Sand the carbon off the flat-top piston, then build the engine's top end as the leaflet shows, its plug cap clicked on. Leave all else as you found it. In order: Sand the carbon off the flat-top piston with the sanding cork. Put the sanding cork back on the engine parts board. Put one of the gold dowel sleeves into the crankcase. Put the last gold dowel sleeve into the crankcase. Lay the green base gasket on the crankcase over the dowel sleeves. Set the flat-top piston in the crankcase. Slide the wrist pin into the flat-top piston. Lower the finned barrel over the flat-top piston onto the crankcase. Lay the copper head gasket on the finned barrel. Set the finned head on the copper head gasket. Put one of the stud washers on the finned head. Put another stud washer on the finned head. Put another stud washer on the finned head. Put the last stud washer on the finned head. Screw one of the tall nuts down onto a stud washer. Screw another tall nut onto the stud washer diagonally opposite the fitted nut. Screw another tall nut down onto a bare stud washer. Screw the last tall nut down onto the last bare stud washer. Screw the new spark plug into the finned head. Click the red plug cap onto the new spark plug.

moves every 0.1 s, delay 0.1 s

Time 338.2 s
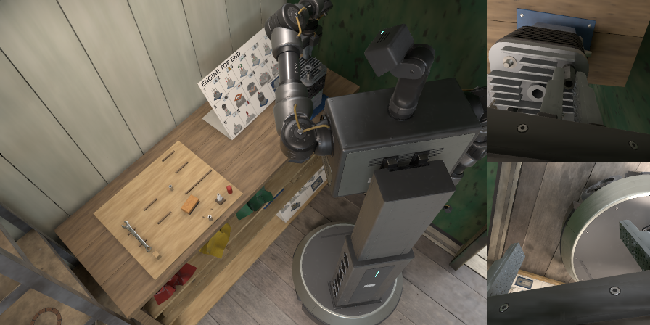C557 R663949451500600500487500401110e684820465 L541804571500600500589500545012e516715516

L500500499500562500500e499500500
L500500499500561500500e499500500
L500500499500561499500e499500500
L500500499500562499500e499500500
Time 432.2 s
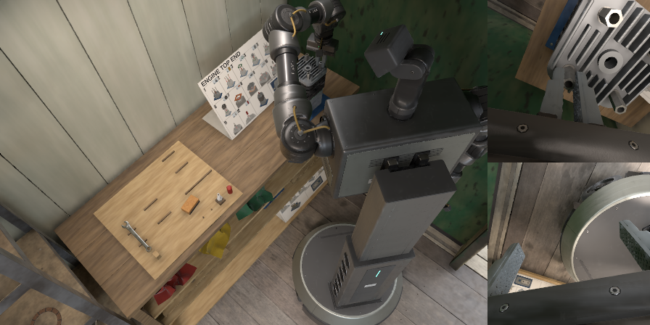C557 R663948452500600500488500401110e683820467 L553804558500600500425500566012e515712514

L500500500500561500497e507486496
L500500499500562500497
L500500499500562500500e504493498
L500500499500562500497e501497499
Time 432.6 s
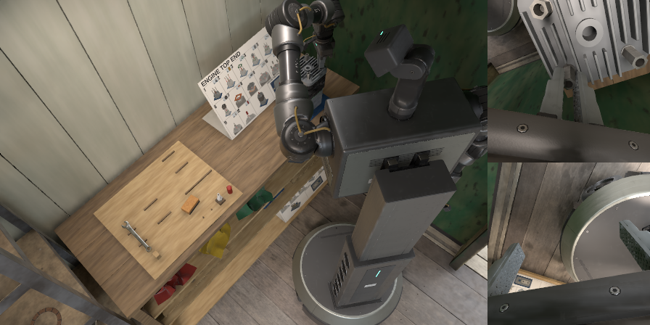C557 R663949452500600500488500401110e683820467 L553804558500600500502500600012e517707513

L500500499500561500500e500500500
L500500499501561500497e499502501
L500500499501561500497e499502501
L500500499500561500500e500500500
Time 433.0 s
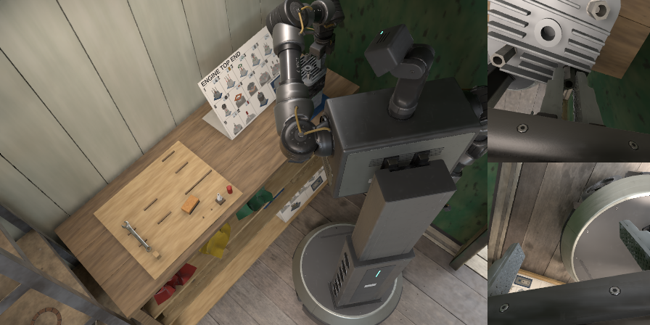C557 R663948452500600500488500401110e683820467 L553804558500600500571500571012e517707513

L500500499500561500500e500500500
L500500499500561500500e500500500
L500500499500561500500e498501500
L500500499500562500497e500500500
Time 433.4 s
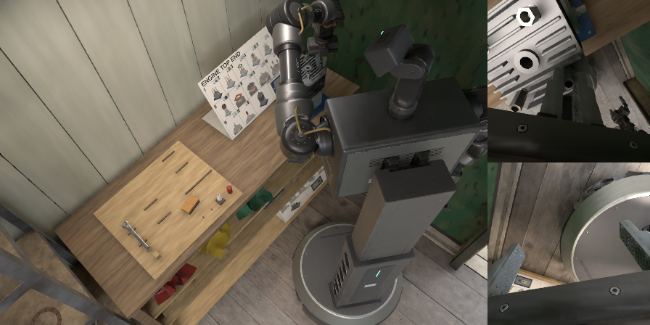C557 R663948452500600500488500401110e684820467 L553805558500600500598500482012e517708513

L500500499500562500500e500500500
L500500499500561500497e500500500
L500500499500562500500e499501500
L500500499500562500497e499501500
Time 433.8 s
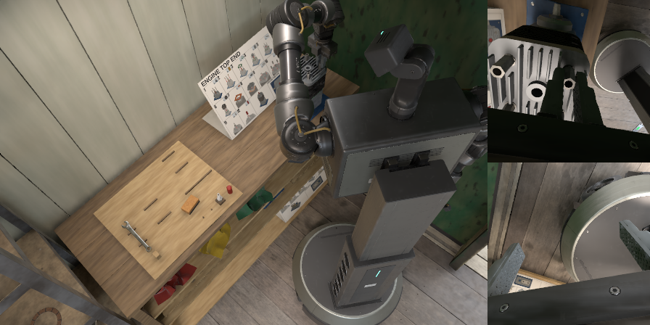C557 R663948452500600500488500401110e683820467 L553805558500600500549500413012e517708513

L500500499500561500500e500500500
L500500499500561500497e500500500
L500500499500557500497
L500500499500537500500
